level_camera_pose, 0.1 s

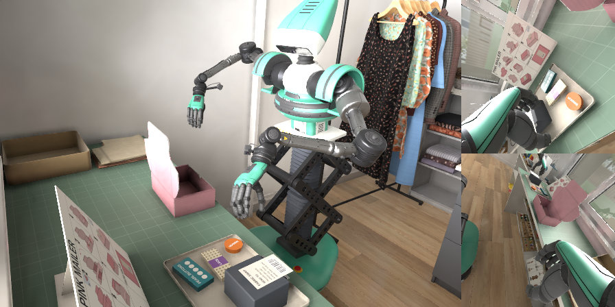R -136 541 1652, 1 100 0, -12 0 -99, 51, tips 15 14 125, 21 80 125, 4 80 125, -12 80 122, -27 82 109. L 75 536 853, 22 91 -36, 84 1 54, 59, tips 15 -10 125, 21 -84 125, 4 -84 125, -12 -85 121, -28 -87 109. Base. Camera 1440, 1 39 92, 100 -3 0
R466635663501600500488500401051t500500500i500500500m500500500r500500500l500500500 L519634463522591464584501554059t500500500i500500500m500500500r500500500l500500500 B500500500

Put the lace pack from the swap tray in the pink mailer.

Ri501501500 Lr500499500 B503500500
